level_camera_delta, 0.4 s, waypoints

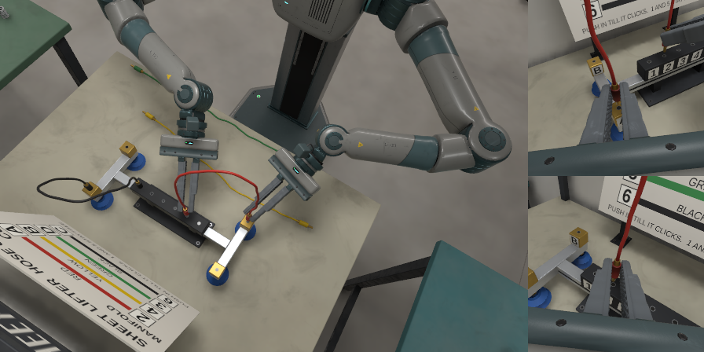R -98 795 241, -4 48 -87, -100 0 5, 12. L 60 799 229, -67 48 -57, -65 0 76, 12. Base. Camera 949, 10 92 38, 99 -11 0

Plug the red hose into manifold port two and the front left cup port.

R499519500500500500488 L500519500500500500488 B500500500
